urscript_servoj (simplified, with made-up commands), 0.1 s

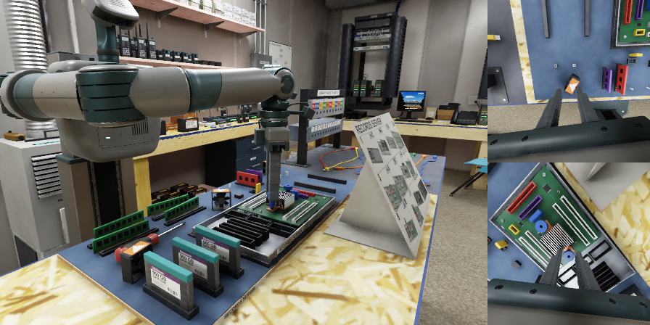R joints 91 3 -86 77 -90 94 -149, 623 92 79, 0 0 -100, 69 -73 0, 30. L joints 110 79 -100 133 100 -95 -117, 404 405 117, 0 0 -100, 16 -99 0, 32. Torso joints 635. Camera 993 -475 325, -61 75 -24, 78 63 0
right: servoj([1.5819, 0.0452, -1.5029, 1.3473, -1.5743, 1.6358, -2.5977])
right: rq_move(195)
left: servoj([1.9253, 1.3840, -1.7422, 2.3207, 1.7376, -1.6546, -2.0390])
left: rq_move(191)
set_torso([0.635])

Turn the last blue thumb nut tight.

right: servoj([1.5835, 0.0465, -1.5054, 1.3555, -1.5798, 1.6329, -2.6949])
